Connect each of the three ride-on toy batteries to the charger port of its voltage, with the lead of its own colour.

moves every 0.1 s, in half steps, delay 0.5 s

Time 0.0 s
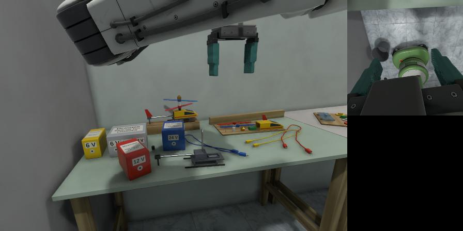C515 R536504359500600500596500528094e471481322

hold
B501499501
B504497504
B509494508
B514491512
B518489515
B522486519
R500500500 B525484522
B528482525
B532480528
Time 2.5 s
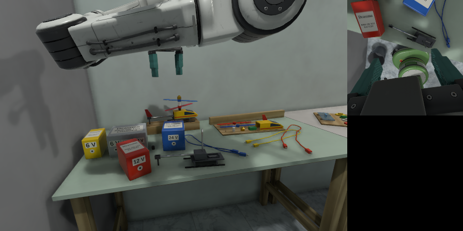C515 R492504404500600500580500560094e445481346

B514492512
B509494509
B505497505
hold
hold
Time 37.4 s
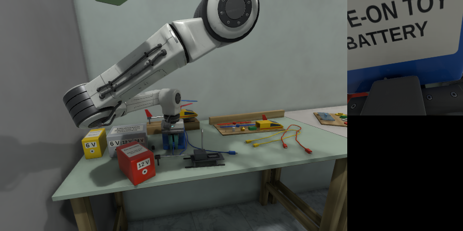C515 R494586420500600503600500498012e445518352

R499490502491500500500
R501498503493500501500
R500506500
hold
R500502500
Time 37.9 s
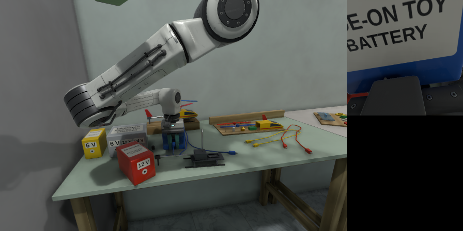C515 R494585420500600502600500498021e445518352

hold
R500500500498500499479
hold
R500500500500500500500
hold
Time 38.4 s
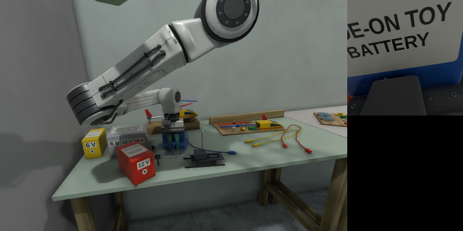C515 R494585420500600498600500498021e445517355

hold
hold
hold
hold
R500498500497500501500
R501498498493500501500
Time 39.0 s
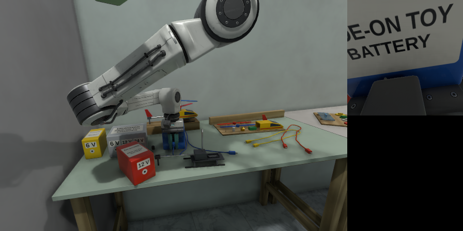C515 R494585420500600497600500498013e445517355

R501504498491500500500
R501512498493500501500
R500518500497500501500
R501520507502500501500
R500520509507500499500
R500520509509500500500
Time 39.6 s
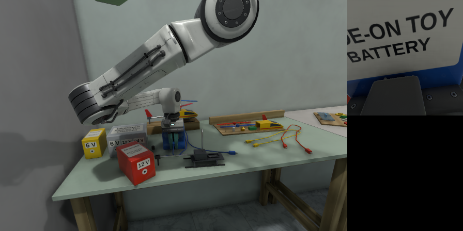C515 R494585420500600494600500498012e445517357

R501520507509500500500
hold
hold
R499508502
R500502500
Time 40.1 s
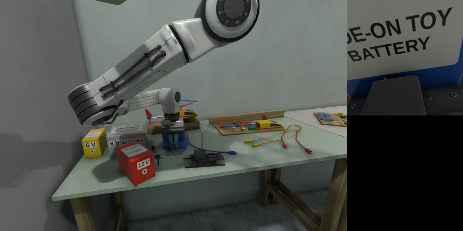C515 R494585421500600499600500498012e445518356

R501500498493500501500
R501500498487500500500
R501508498487500500500
R501518498493500501500
R501520503500500500500
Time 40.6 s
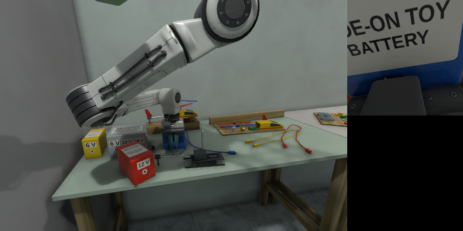C515 R494586421500600502600500498012e445518354

R502520505504500500500
R501522507507500499500
R501522507507500499500
R500520504
R500520504500500500500e500502504
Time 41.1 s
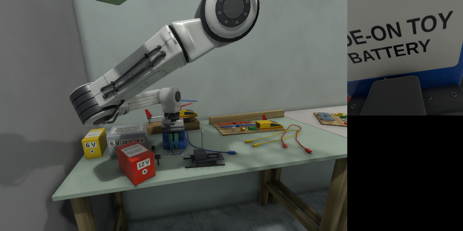C515 R494585421500600496600500498012e446518357

hold
hold
R499508497493500501500
R500498496490500502500
R500496496
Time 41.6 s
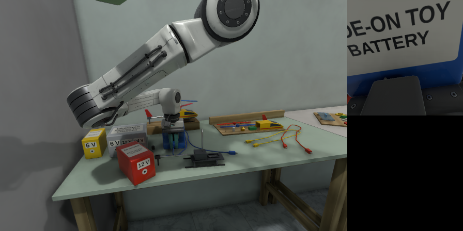C515 R494586422500600503600500498012e446518354

hold
hold
hold
hold
R500500500500500500500
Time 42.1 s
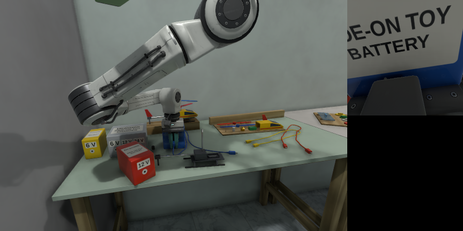C515 R494585422500600499600500498012e445518356

R502500501498500499500
R500502500496500500500
R501512498494500499500
R501522498494500499500
R501524503497500501500
R502524505502500501500
R501524507504500500500
R501524507507502499500
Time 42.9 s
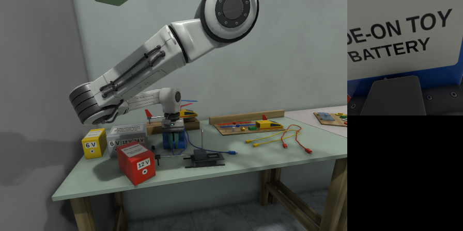C515 R494585422500600497600500498012e445517358

R500524504
hold
hold
R502510501
R500500500497500501513
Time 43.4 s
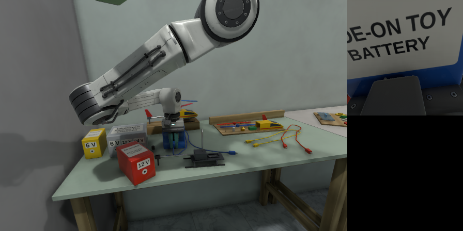C515 R494586422500600500600500498012e445518357

R500498500
hold
R502498501
hold
hold
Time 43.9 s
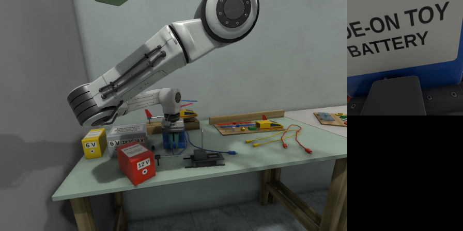C515 R494586423500600502600500498012e445518355

hold
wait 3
R500502500
hold
hold
hold
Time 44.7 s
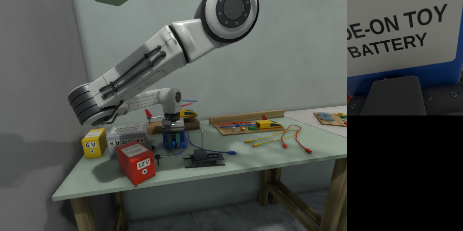C515 R495585423500600501600500498025e445518356

R500486500
R500470500
R501444498
R506426497500506500500
R536436492500530500500e487464534
R569460484498558499500
R590480480497576501500
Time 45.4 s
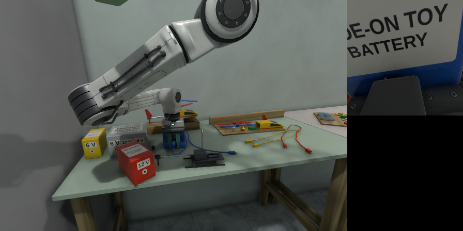C515 R495585423500600501600500498025e445518356

R595494478499584502500
R598500477500586500500
R598502477498586499500
R598506477498586499500
R598510477500586500500e553498609
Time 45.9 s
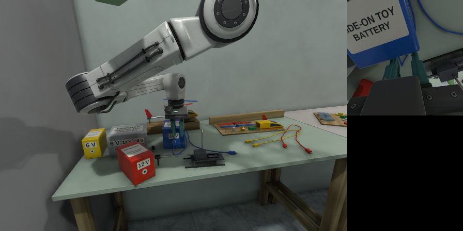C515 R502570421500600501597500476025e442510363

R598516477500584500500e566500611
R595520478500582500500
R583520480500574500500
R567516484500562500500
R549512489500542500500
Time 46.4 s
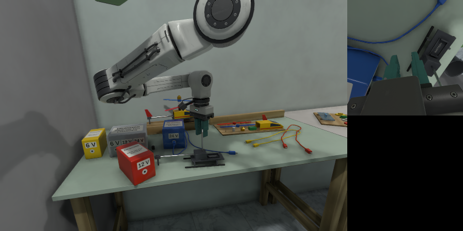C515 R528570415500600500551500414025e449509388

R531508494498526499500
R514502496499512497500
R503500499501504498500
hold
hold
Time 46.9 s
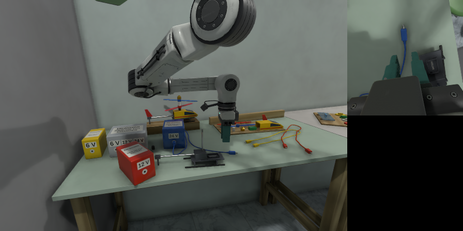C515 R551575409500600500483500401025e468510413

R500510500500496500500
R503524499500494500500
R503536499500492500500
R501542498500492500500
R500540500500494500500
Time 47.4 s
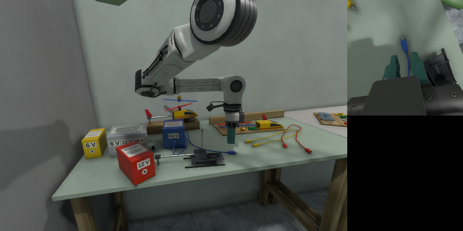C515 R555576408500600500471500404025e472510416

R500532500
R500526500
R500522500
R500512500
hold
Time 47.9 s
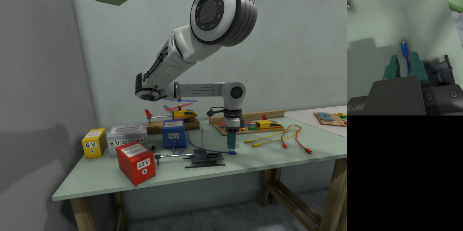C515 R555583408500600500476500403025e473514414

R500500500
hold
R500500500500500500475
hold
hold
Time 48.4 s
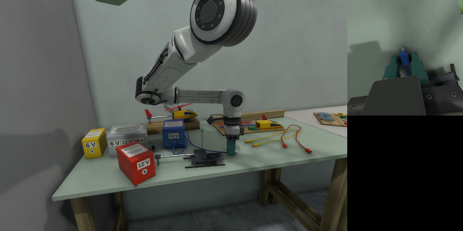C515 R555589408500600500477500403025e473517413

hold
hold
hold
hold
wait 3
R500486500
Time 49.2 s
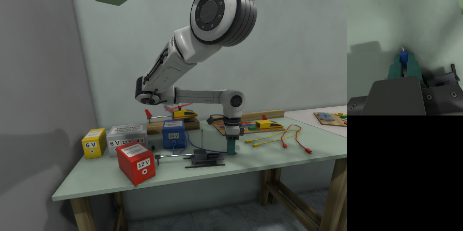C515 R555590408500600500477500403012e473517413

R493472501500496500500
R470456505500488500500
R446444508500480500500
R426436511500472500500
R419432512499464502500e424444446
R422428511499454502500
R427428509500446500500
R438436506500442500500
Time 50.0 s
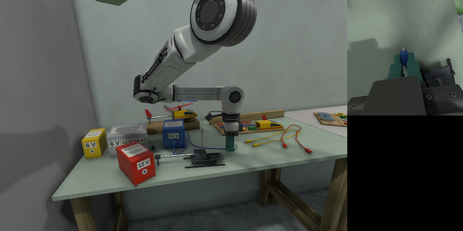C515 R552584409500600500481500402012e470515412

R450442505500440500500
R461448505500438500500
R465452502500436500500
R463458501499438502500e480488465
R459462501499438502500e479488459
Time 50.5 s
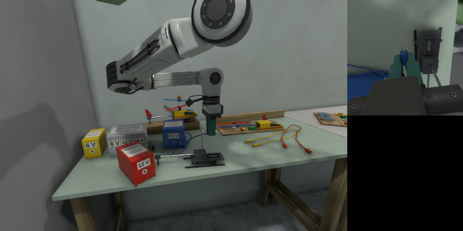C515 R532566412500600500518500402012e451502396

R448470500500438500500e477490440
R437482499500438500500
R420500496500440500500
R407516496500444500500
R402532493500454500500
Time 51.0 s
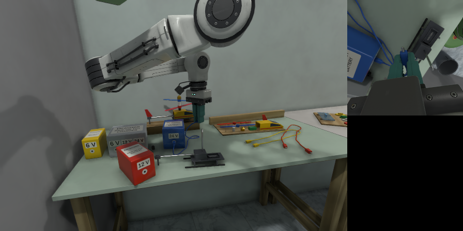C515 R521552413500600500568500427012e444499383

R400544492500464500500
R400550492500468500500
R402550493499470502500e508506421
R411546494499472502500e509504437
R421540492502476501500e512504452
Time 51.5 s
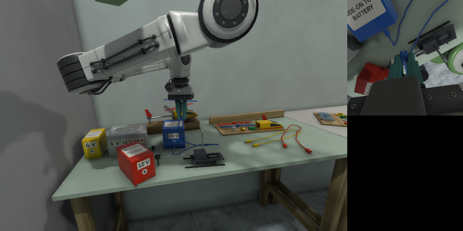C515 R502549412500600500597500474012e438498361

R442530494502482501500e510508464
R465518497499490502500
R484508501499496502500
R496500500500498500500
R500498500
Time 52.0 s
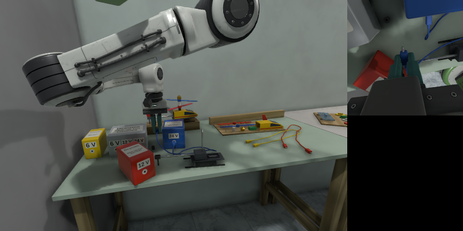C515 R476562411500600500600500505012e439501337

hold
hold
hold
R491500500
R478500502
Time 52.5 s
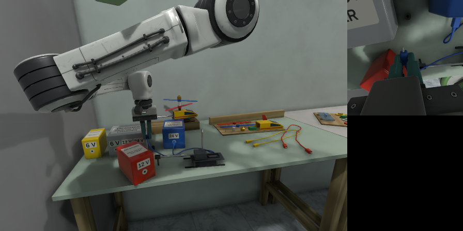C515 R467567410500600500599500514012e441502332

R462506503
R452516504
R460534504
R476552503
R488558501
R496552500
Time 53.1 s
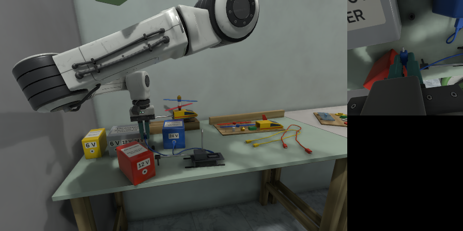C515 R464567410500600500599500514012e441502331

R499532502
R502516505
R499504506
R498500508
R498498508
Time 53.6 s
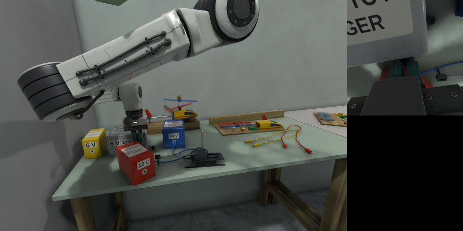C515 R457578411500600500599500514012e442506331

R500498509
R500498513e494494515
R499500520
R498500517
hold
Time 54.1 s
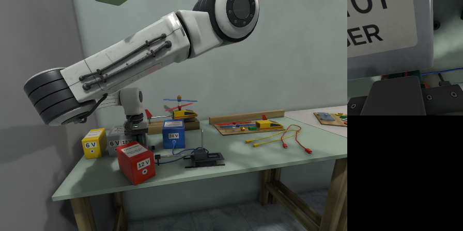C515 R456582412500600500599500514012e443508332

hold
R499500502
R501500498
R502500496
hold
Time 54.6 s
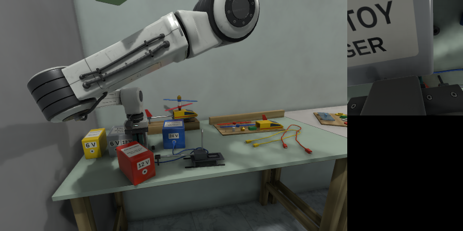C515 R456582414501600499599500515012e442508335

hold
R502500501
R502500501500500500513
hold
hold
hold
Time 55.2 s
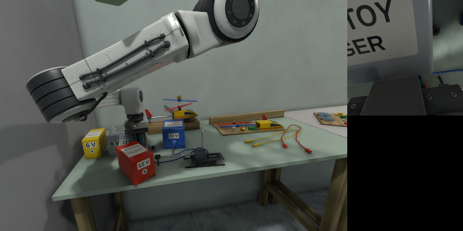C515 R456582414500600500599500514012e442508334

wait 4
R500486500
R500468500
R500440500
R502416501
R512402502500498500500e482450504
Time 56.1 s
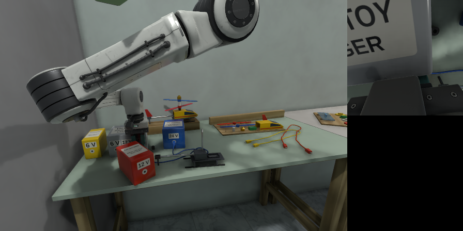C515 R456582415500600500599500514025e442508334

R529404504498492499500e482452513
R563430509498484499500e489478530
R595464514500476500500e495508547
R611488518500470500500e499524563
R613496517500468500500e503530576
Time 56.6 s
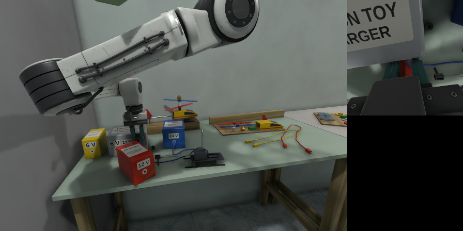C515 R456570415500600501599500514025e440503334

R613500517500468500500e508536583
R613500517501470498500e514532593
R612500519501470498500e512508606
R613500517498468499500e516502615
R613500517498468499500e527492625
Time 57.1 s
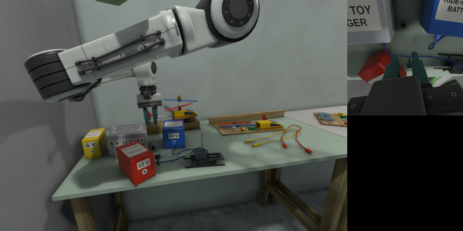C515 R475555417500600500595500531025e438499343

R613500517501468498500e542506622
R613500517501468498500e553504623
R613500517500470500500e563498626
R613500517500470500500e576508617
R613504517501468498500e584508607
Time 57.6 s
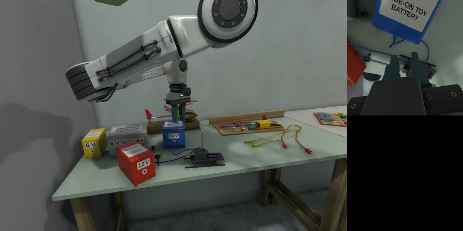C515 R505555422499600500583500556025e441504370

R611514516501468498500e588502599
R609524517500468500500e594514583
R607534516500468500500e598534563
R605542515501468498500e597544547
R601550515501468498500e595546534
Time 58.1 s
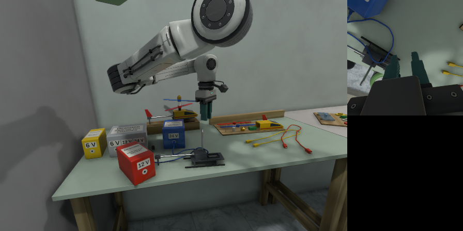C515 R535555426499600500564500577025e457505403

R598552516501470498500e592544526
R592550515501472498500e586542516
R579544512503474499500e577544504
R556532509503482499500
R535520507501490498500
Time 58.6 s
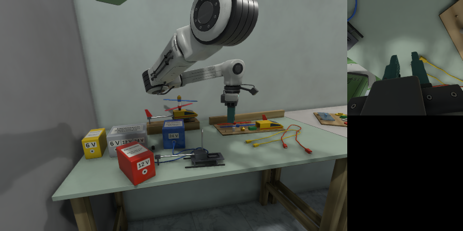C515 R564562430499600500539501592025e482510424

R515510506501494498500
hold
R500500500500500500500
hold
hold
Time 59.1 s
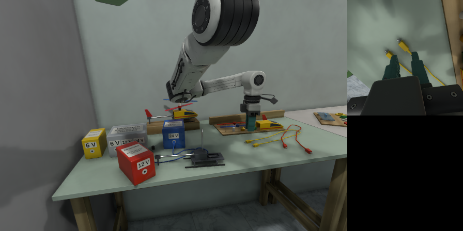C515 R586574433499600500516500599025e504521427

Re498472517
Re497444532
Re499430536
R500498500e503430533
Re508430531
Re511426531
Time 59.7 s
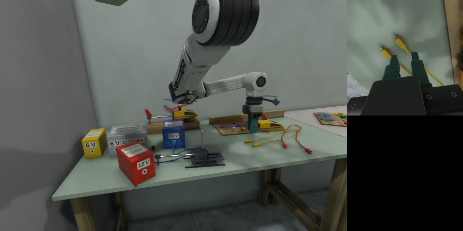C515 R588576434500600500513500599025e506522427

Re513426527
Re517432523
Re515452515
hold
hold
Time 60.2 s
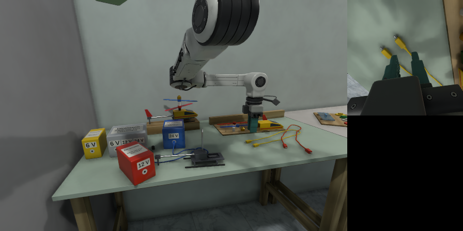C515 R588576434500600500513500599025e507505436

hold
B498501500
B490506497
B479514494
B468520492
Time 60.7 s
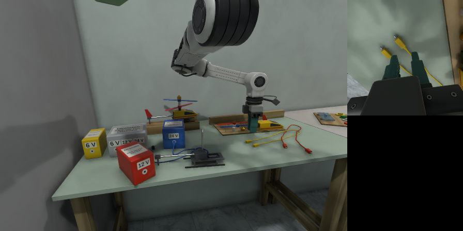C515 R588576434500600500513500599025e510491441

B461524490
B459526489
B462524490
B469519492
B479513494
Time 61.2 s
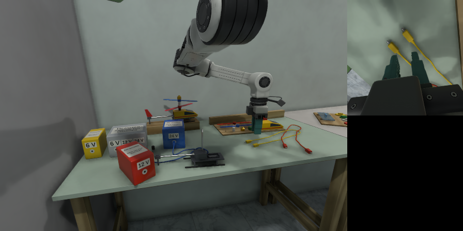C515 R591576426500600500514500599025e513491436

R499500502
hold
hold
hold
hold
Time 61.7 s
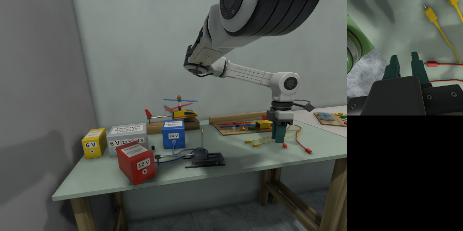C515 R601576402500600500518500598025e523491415

hold
hold
R502498501
R506496506503502499500
R516492513506502497500
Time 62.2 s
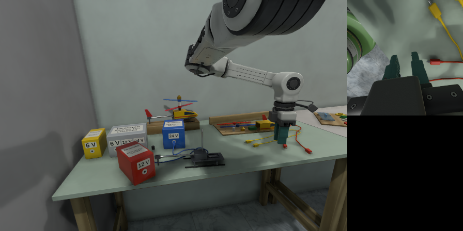C515 R601576402500600500518500598025e524491413

R529486522510504494500e511502501
R541478533513506493500e518508500
R555468542518508491500e524506501
R564458550522510489500e526502502
R572450556525510486500e533504502
R582440563528508485500e538504502
R585428570531506485500e543506500
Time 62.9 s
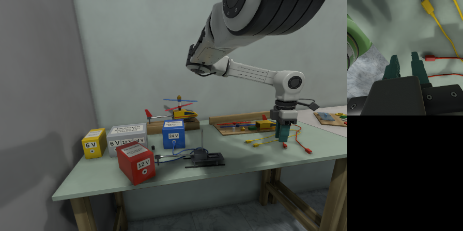C515 R605574404502600504520496598025e525491413

R588414573533506484500e544506498
R589404576533504484500e547506497
R585394579533500484500e552506496
R578386580535496485500e553508494
R567380578533492484500e554508492
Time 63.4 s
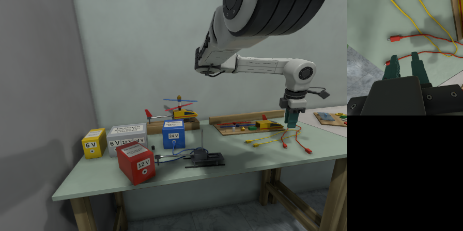C515 R622562418514596523526474593025e533492413

R556380579532486483500e553510490
R539382580528482485500e554510488
R524388578526480489500e555510486
R508402574521476491500e551512484
R492416571515474492500e552512482
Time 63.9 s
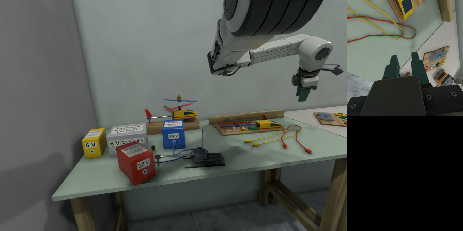C515 R645536438527582550522444580025e546494412

R481434567509472496500e551514480
R468454560503470499500e550512479
R460474554499468502500e546514477
R453494546494470503500e544516476
R452516536490470506500e543518475
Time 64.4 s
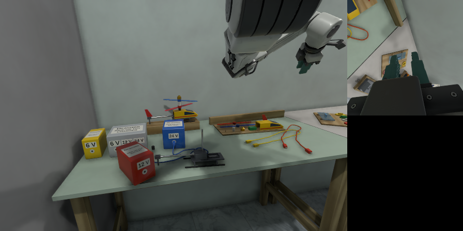C515 R654507459526565571502426567025e561496409

R449530528486472509500e543516475
R450544517483474511500e538516475
R452552506479476514500e534514475
R456560497477478513500e531514476
R460564490477482513500e528516476
